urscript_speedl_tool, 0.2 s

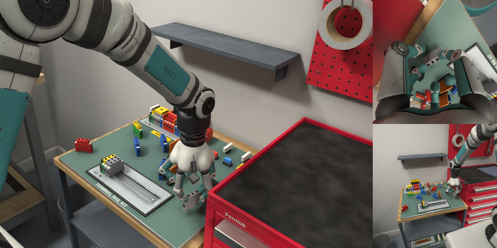R 28 574 653, 0 100 0, -60 0 80, 50, tips 0 -45 147, 24 -8 148, 16 22 108, -16 22 108, -25 -8 148. Base. Camera 650, 1 50 86, 100 -3 0

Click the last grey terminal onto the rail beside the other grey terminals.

speedl(in_tool([0.056, 0.138, -0.078, 0.00, 0.00, -0.12]), a=5)
rq_move(174)
set_thumb([0.000, 0.000, 0.000])
set_index([0.000, 0.000, 0.000])
set_middle([0.000, 0.000, 0.000])
set_ring([0.000, 0.000, 0.000])
set_little([0.000, 0.000, 0.000])
set_base([0.000, 0.000, 0.00])
